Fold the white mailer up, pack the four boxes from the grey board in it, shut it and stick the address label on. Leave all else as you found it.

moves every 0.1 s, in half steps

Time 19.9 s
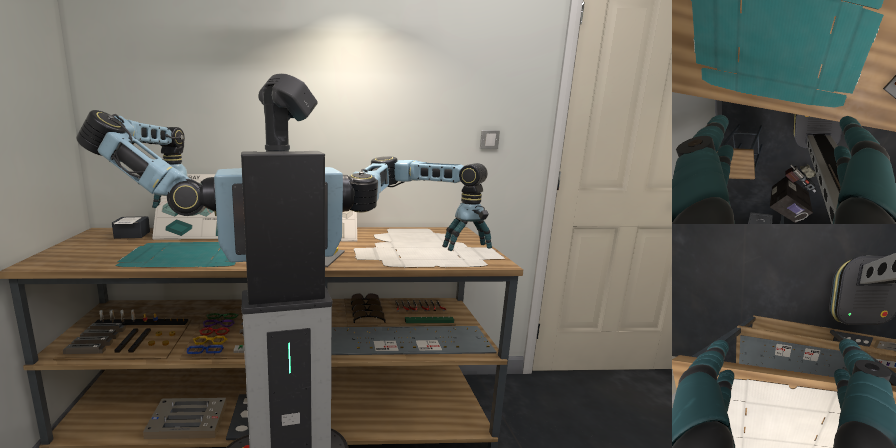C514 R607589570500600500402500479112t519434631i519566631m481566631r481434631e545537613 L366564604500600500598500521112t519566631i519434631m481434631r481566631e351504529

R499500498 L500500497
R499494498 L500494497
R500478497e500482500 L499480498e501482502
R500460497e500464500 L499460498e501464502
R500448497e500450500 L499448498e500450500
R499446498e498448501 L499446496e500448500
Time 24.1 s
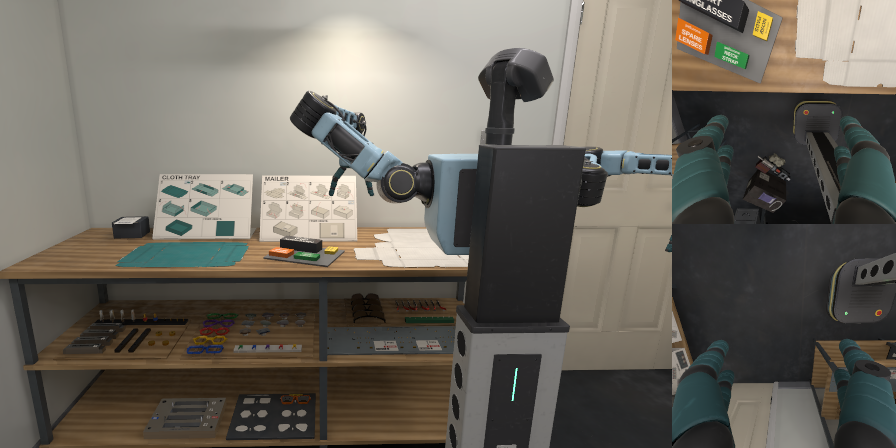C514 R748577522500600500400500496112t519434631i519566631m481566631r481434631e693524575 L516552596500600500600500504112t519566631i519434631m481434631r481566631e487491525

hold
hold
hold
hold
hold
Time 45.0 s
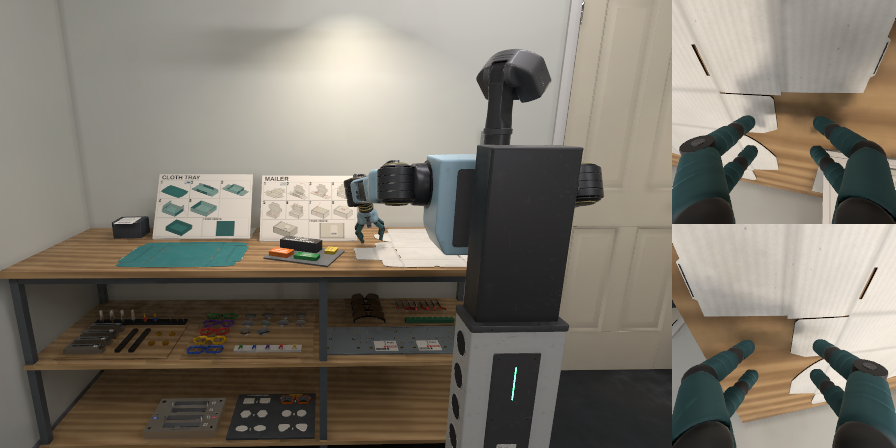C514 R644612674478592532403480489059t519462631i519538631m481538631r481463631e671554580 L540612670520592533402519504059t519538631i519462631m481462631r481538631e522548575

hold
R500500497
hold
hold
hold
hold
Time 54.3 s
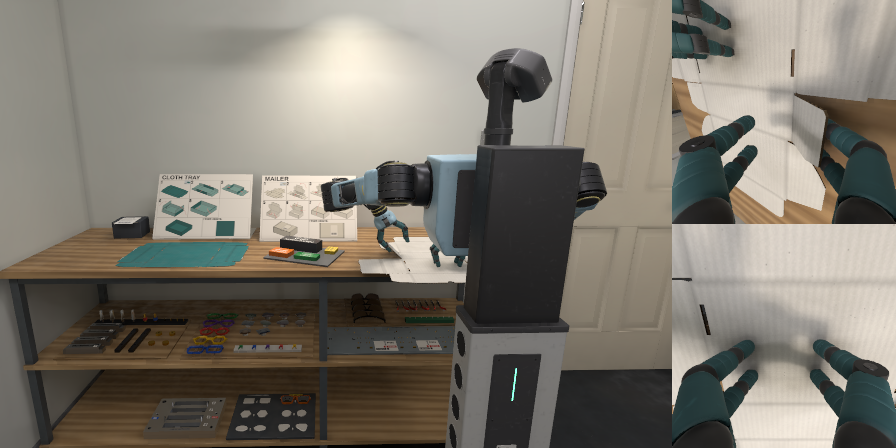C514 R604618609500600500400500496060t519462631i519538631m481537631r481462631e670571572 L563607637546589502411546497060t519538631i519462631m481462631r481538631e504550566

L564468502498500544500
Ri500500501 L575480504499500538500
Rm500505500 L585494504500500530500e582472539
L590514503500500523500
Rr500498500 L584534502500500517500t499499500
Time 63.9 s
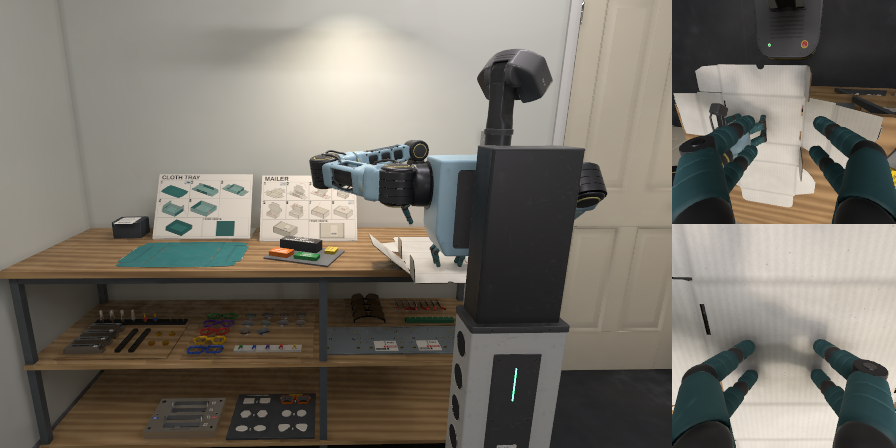C514 R604618609500600500400500495060t519462631i519538631m481538631r481462631e670571572 L573572590514599501401514496060t518538631i519462631m481462631r481538631e496531563

Rm500498500 Lr500501500
Ri500502500m500498500
Rr500499501
L500502500
hold
hold
Rt500501500
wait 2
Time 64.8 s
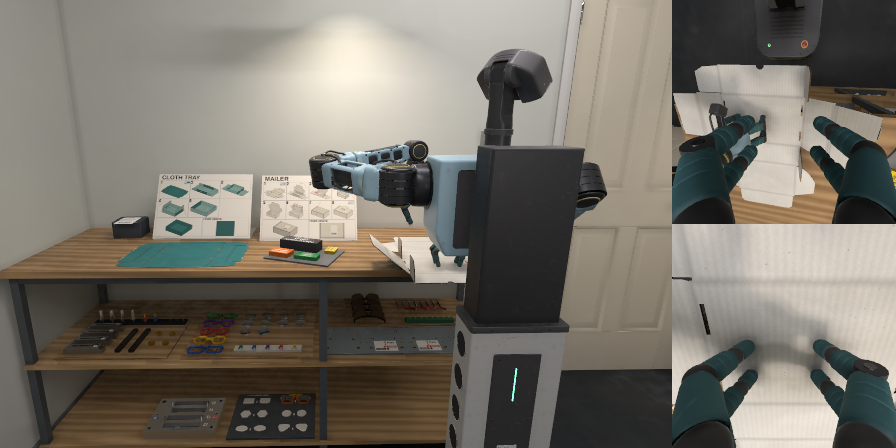C514 R604618609500600500400500495060t519462631i519538631m481538631r481462631e670571572 L573572589514599501401514496060t518538631i519462631m481462631r481538631e495531563

R512480503500502503500 L518518497506500505500
R527444510499502508500 L532538493512500513500
R550426530500502520500i500501500m500499500r500499500 L543552490518500517500
R573436548500502533500t500499500i500499500m500501500 L545554486519500516500
R587456560500500540500r500501500 L541558484520500513500
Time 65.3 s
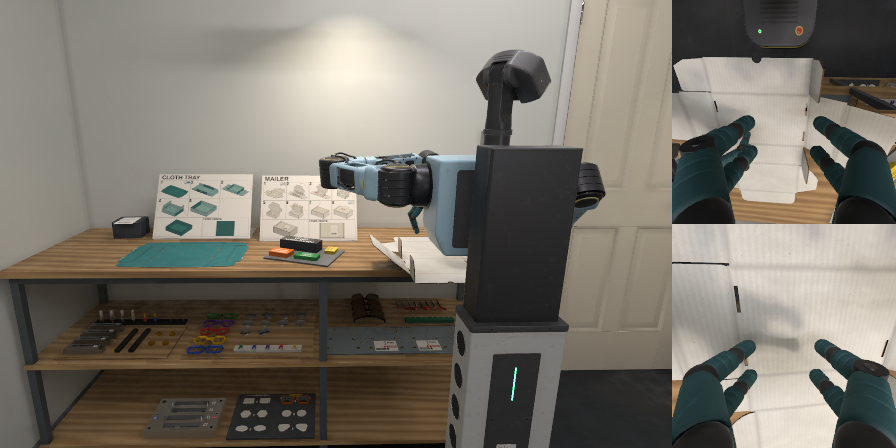C514 R613607616486599499401486497060t519463631i519539631m481537631r481461632e678569572 L580582589504599511400505497060t518538631i519462631m481462631r481538631e502532568

R592468566500500543500 L533562488520500510500e539510526
R586480565501500544500r500501500e564490472 L525566494522500506500
R580488560501502544500 L518568497522500503500
R574494552501502544500 L512570496521500502500
R570500547500500543500 L511570494520500500500
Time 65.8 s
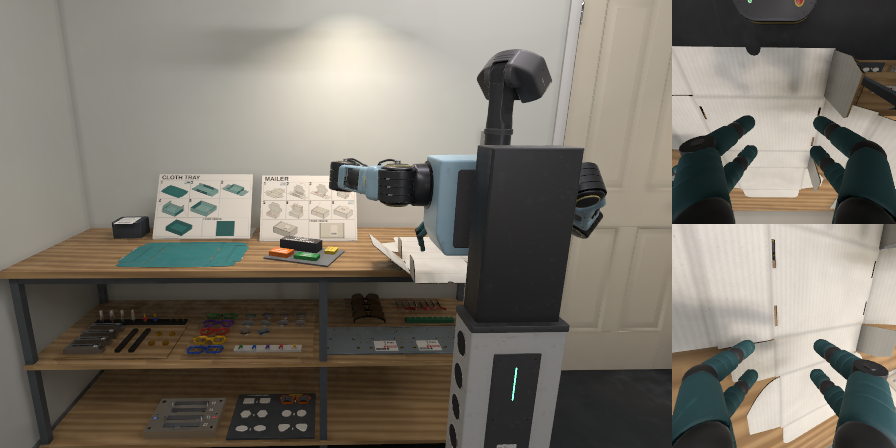C514 R630603630453588498412453497060t519462631i519539631m481538631r481462632e692567566 L585597588499596526400500497060t518538631i519462631m481462631r481538631e509536572

R568504544501500542500 L508572497517500500500
R561512542501500542500 L505572496514500499500
R548532534501502542500 L503572498
R531550524500502540500 L500568497
R516544511500502527500 L498556497
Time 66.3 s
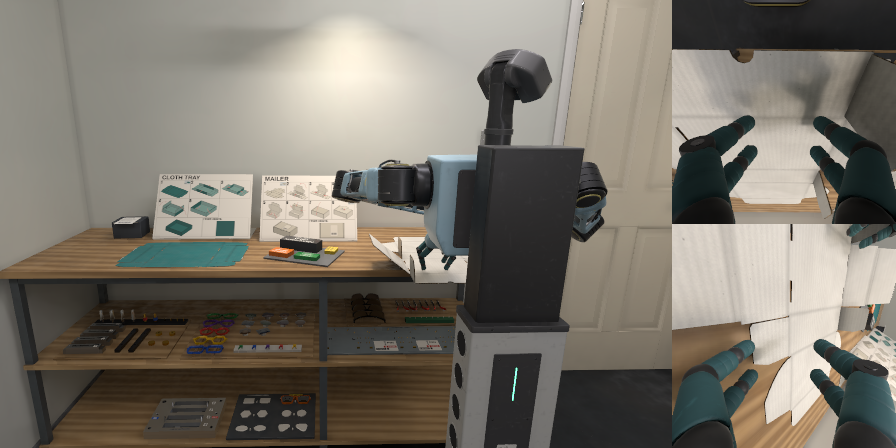C514 R641609639427569497431427498060t519462631i519539631m481538631r481462632e692570564 L587613588499594534400500497060t518538631i519462631m481462631r481538631e512544572

R505522504 L498542497
L498532497
R493500498 L498528497
R465500496 L498520497
R439498498 L498504501
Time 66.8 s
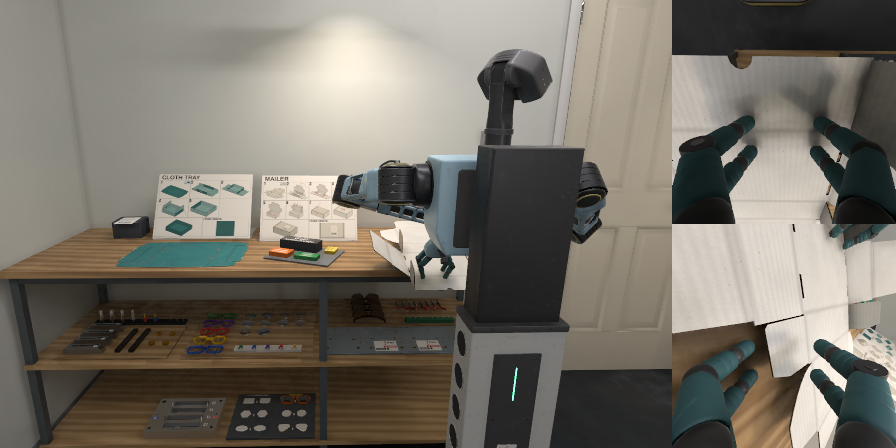C514 R638610639425567498433425498060t519462631i519539631m481538631r481462632e690571564 L586619588499594534400500497060t518538631i519462631m481462631r481538631e513548572

R443498498 L497470520497500500500
L495444544490500500500
L493450570478500501500
L490476587467500500500e505474506
L489496598462500499500
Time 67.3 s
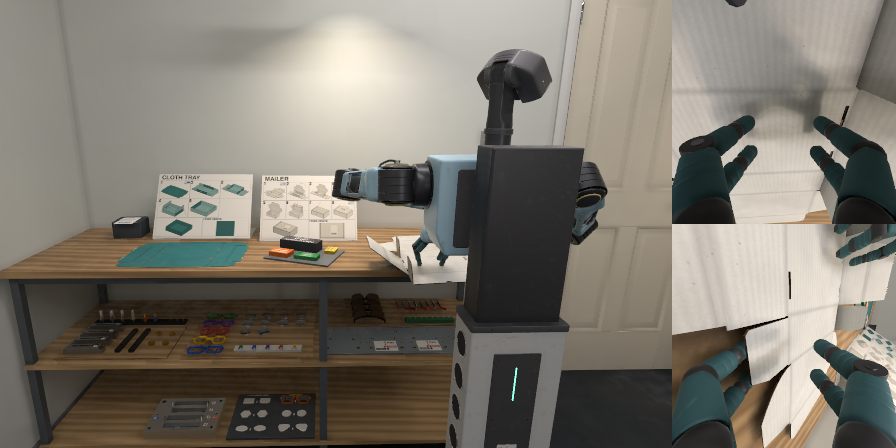C514 R633610639426567498433426498061t519462631i519539631m481538631r481462632e688572565 L585612601499598519400499497060t518538631i519462631m481462631r481538631e512543573

L487506597460500497500
L489522576469500498500
L492538549479500498500
L495544524
L498538507
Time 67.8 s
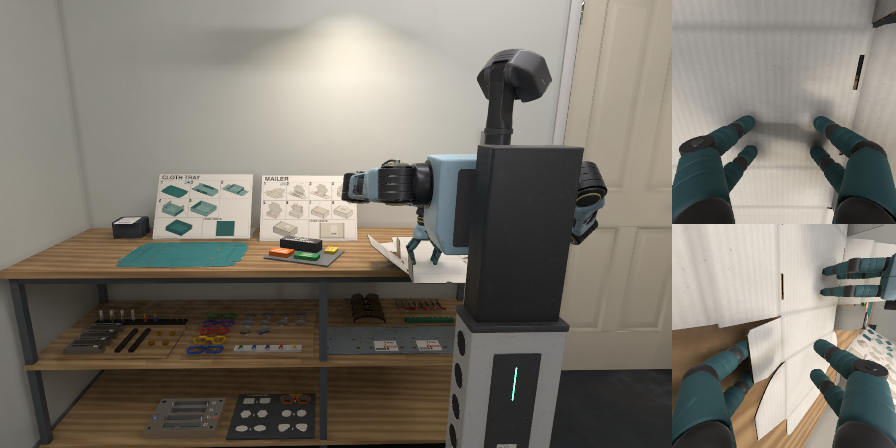C514 R633611639426567498433426498061t519462631i519539631m481538631r481462632e688572564 L583618614500600499400500497060t518538631i519462631m481462631r481538631e519546575

L499526498
Rr500500499
hold
Lt500498501i500499501
Lm500499501r500499501
Li500498501
L496526498m500498501
R498500504 Lr500498501
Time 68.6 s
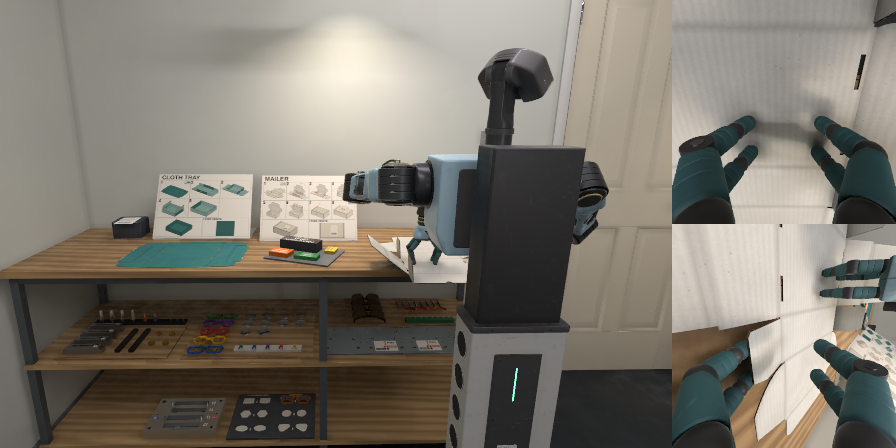C514 R633610639426567498433426498061t519462631i519539631m481538631r481462631e687572565 L583618614500600500400500497060t519539631i519463631m481463631r481539631e520546575

R498502507 Lt500497501
Rt500501500 Li500498501
Lm500498501
Rt500501499 Li500498501
hold
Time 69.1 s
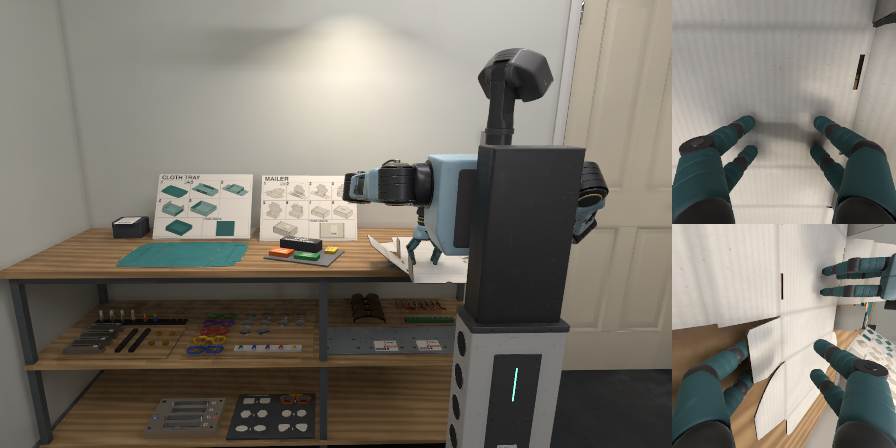C514 R633610639426567498433426498061t519462631i519539631m481538631r481462631e687572566 L583618614500600500400500497060t519538631i519462631m481462631r481538631e520546575

hold
R490504503501500484500t500501500
R480506500500500470500 Lt500497500
R472498499500500460500 Lm500498501
R469488498500498457500
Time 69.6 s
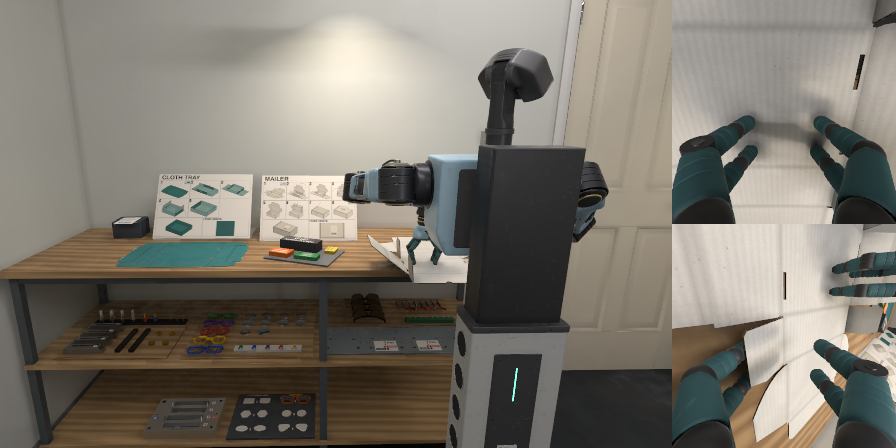C514 R630611639436577498423436497060t519462631i519539631m481538631r481462631e686570567 L583617614500600500400500497060t519538631i519462631m481462631r481538631e520546575

R462474499500498457500
R453464500500500457500 Li500498501
R443464500500500457500 Lr500499500
R436472501499500458500
R423484500501500464500t500501501
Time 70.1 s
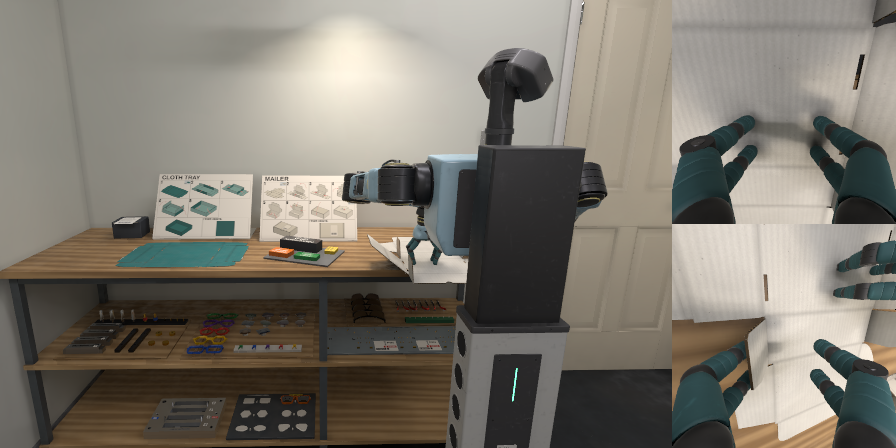C514 R620605638464593499407464496061t519462631i519539631m481538631r481461631e678564574 L583617614500600500400500497060t519538631i519462631m481462631r481538631e520546575

R414498499501500472500
R413518500500500480500r500501501
R420538500501500484500 Lm500498500
R437550500502500489500
R454552499501500492500r500501500
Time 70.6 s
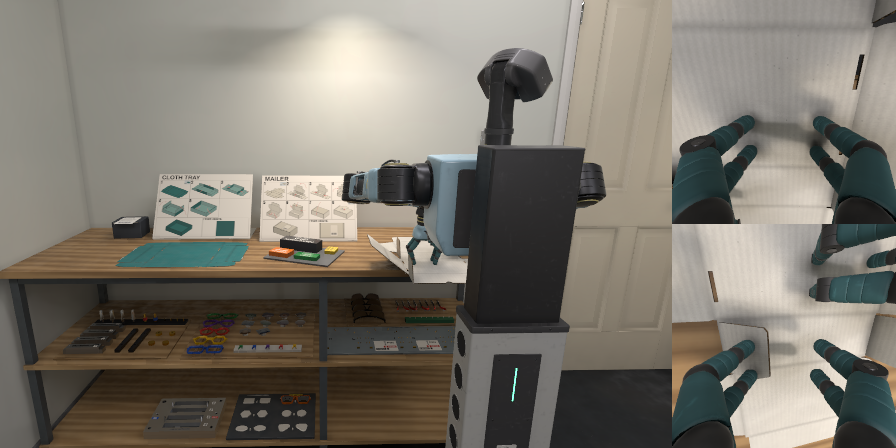C514 R603610638481598499402481496060t519462632i519539631m481538631r481461631e661561579 L583618614501600500400501497060t519538631i519462631m481461631r481537631e520546575

R476544501
R488526501 Lm500499500
R498496501 Li500499500r500500501
R504468502
R512426499500500507500t500500499e534480509 Lr500501501
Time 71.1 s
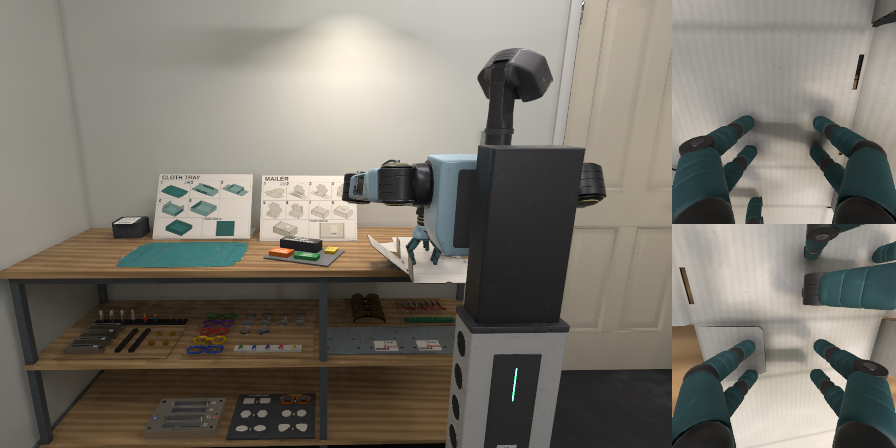C514 R600612638483599499401483496060t519462632i519539631m481538631r481462631e657561579 L583618614500600500400500497060t519538631i519461631m481461631r481537631e520546575

R521396494500500510500
R533386480499500516500 L499526498t500498501
R546392465499500518500
R565418444498500521500
R581448424497500522500 Lm500500501
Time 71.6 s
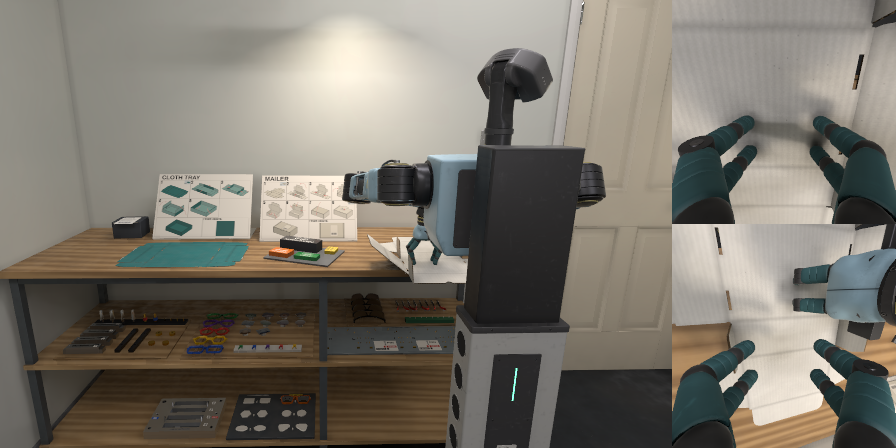C514 R608589632472596501404472497060t519462631i519539631m481538631r481462631e673559578 L583618614500600500400500497060t519538631i519462631m481462631r481537631e520546575

R590470410495498524500
R592484406495498524500
R590496403496498525500 Lt500498500i500499501r500501501
R585508399496498525500
R578526397496498525500 Li500499501
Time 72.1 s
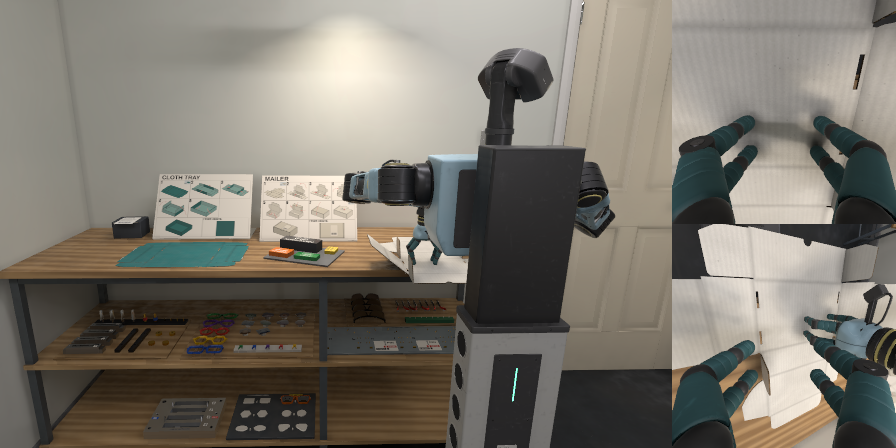C514 R627585611454589500411454497060t519462631i519539631m481538631r481462631e700566560 L583618614500600500400500497060t519538631i519462631m481462631r481538631e520546575

R568542397495498524500
R561556397495498524500
R555564396495498524500e589432359 Lr500501500
R549574401497498522500
R541584412498498521500e558372414
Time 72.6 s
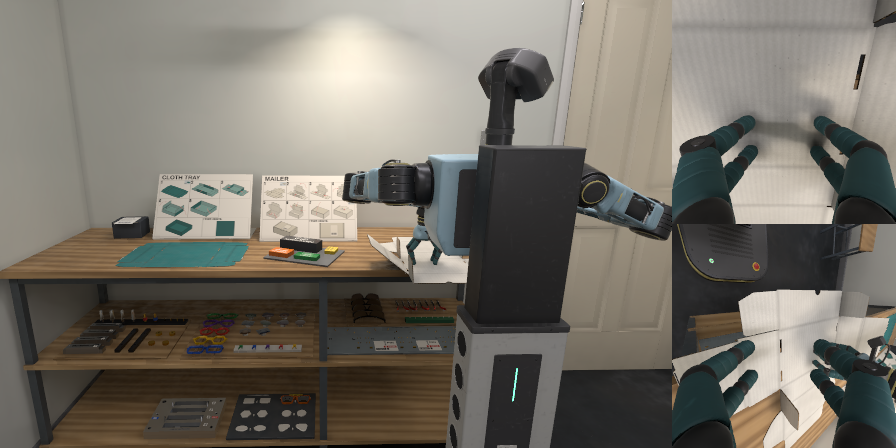C514 R641597588438579499421438497060t519462631i519539631m481538631r481462631e722557529 L583618614500600500400500497060t519539631i519462631m481462631r481538631e520546575

R524600439498498514500e528432451
R505610466499500508500
R482598486 Li500498501
R462574493 Lm500498501
R444538499
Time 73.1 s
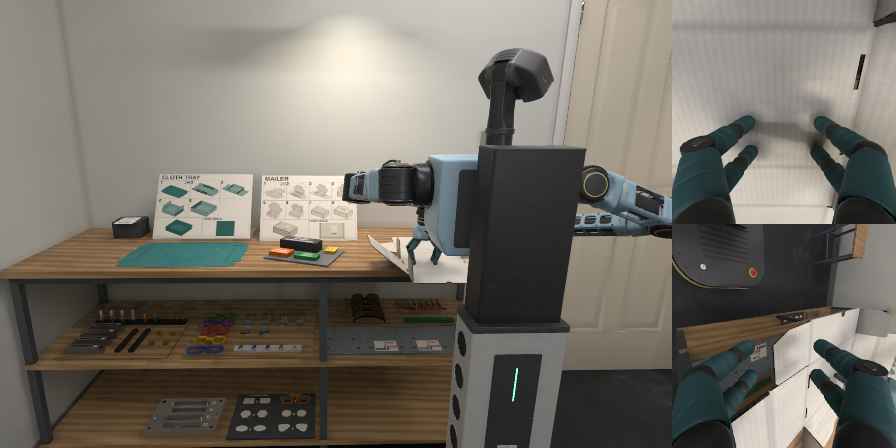C514 R642618579432573498427432497060t519462631i519539631m481538631r481462631e723557522 L583618614501600500400501497060t519539631i519462631m481462631r481538631e519546575

R436508501 Lt500497501m500498501
R444478502500500493500 Lm500498500
R458456501499500488500
R474446502499498478500
R478446501500498470500t500500501
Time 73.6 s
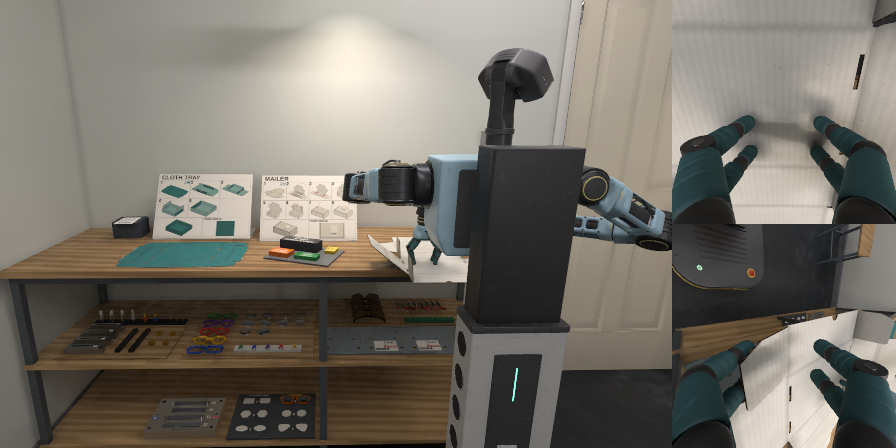C514 R631614579438578498422438497060t519462631i519539631m481538631r481462631e719565526 L583617614500600500400500497060t519538631i519462631m481462631r481538631e520546575

R471450502501500462500 Li500498500
R460456503500500457500
R444464502500500457500 Lt500497500
R434472502500500457500e408548611
R423484500501500464500e397538607
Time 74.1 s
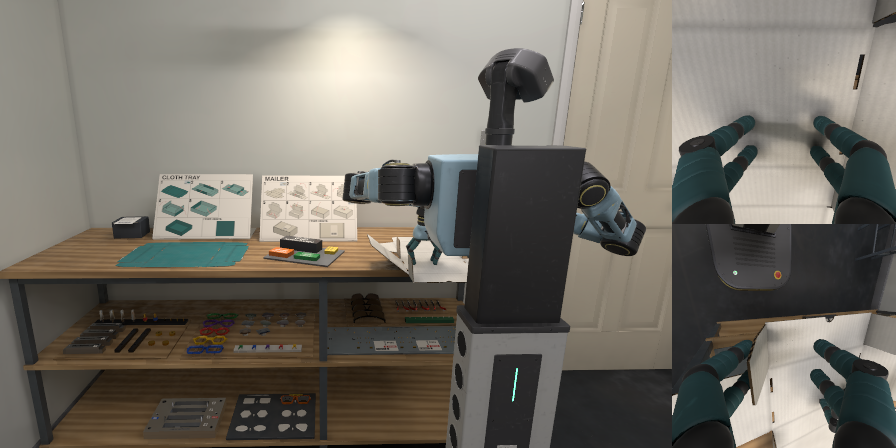C514 R623605578464593499407464497061t519462632i519539631m481538631r481461631e706574544 L583618614500600500400500497060t519538631i519462631m481462631r481538631e520546575

R416498501501500472500
R413518500500500480500 Lr500501501
R418536501501500484500t500501499
R436550501500500490500 Li500498501
R456552501501500494500r500502499
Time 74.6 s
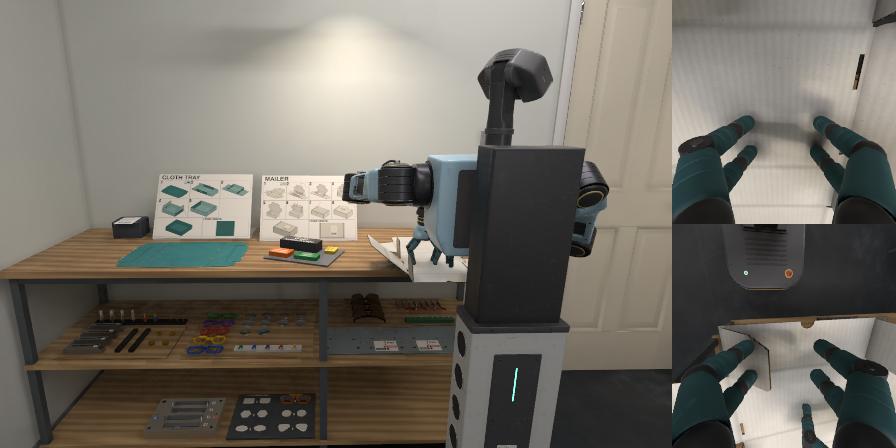C514 R605610578481598499402481497060t519462631i519539631m481538631r481461631e685581558 L583618614500600500400500497060t519538631i519462631m481462631r481538631e520546575

R476542501500500497500
R488526501
R498494501
R504462502
R512422506499500506500r500501501e516462531
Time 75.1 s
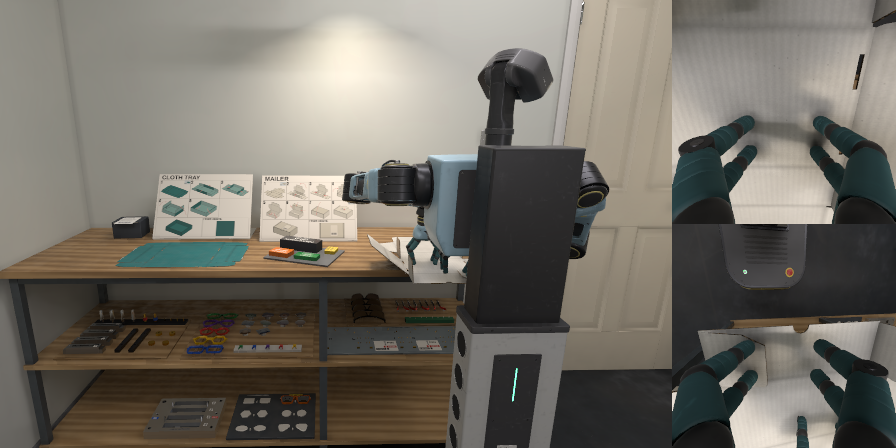C514 R602612578483598500402483497060t519462631i519539631m481538631r481462630e682582559 L583618614500600500400500497060t519538631i519462631m481462631r481538631e520546575

R522396509500498510500e536430545 Li500499501
R544388512499500516500e571410534 Lr500502501
R568398511497500520500r500500501e594422499
R599430509496500525500r500499500e622440446
R620464507498498527500e638452397 Lm500499501
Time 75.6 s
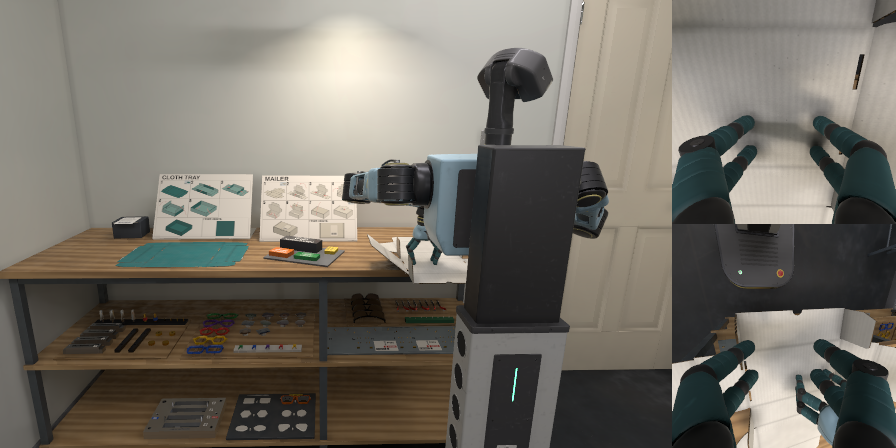C514 R611591580473596500404473497060t519462631i519539631m481538631r481463631e698566562 L583618614500600500400500497060t519538631i519462631m481462631r481538631e520546575

R635488507499498528500e640442360
R636500505497500530500
R634518505497500530500 Lt500497501
R624540505498498531500 Lm500499500
R606568508501498532500
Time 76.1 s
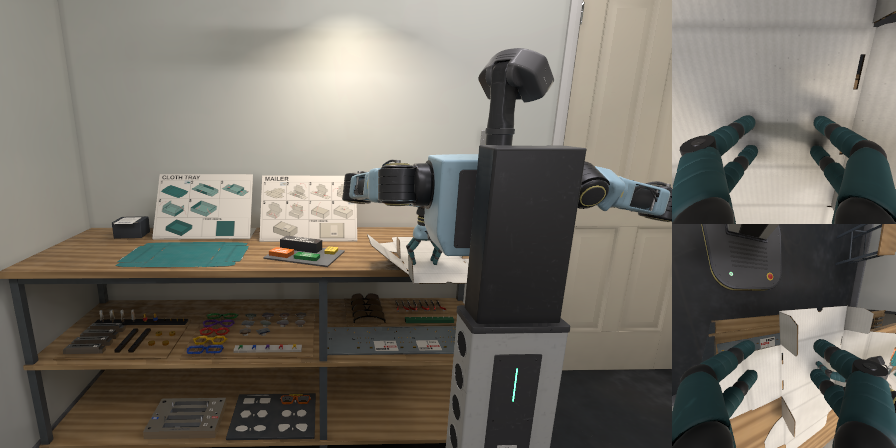C514 R642591581448586497415448497060t519462631i519539631m481538631r481462631e725544530 L583617614500600500400500497060t519538631i519462631m481462631r481538631e520546575

R587592510502502529500
R562614509501502522500
R538622504501502512500
R516608501
R502582506500500500500 Lr500502500
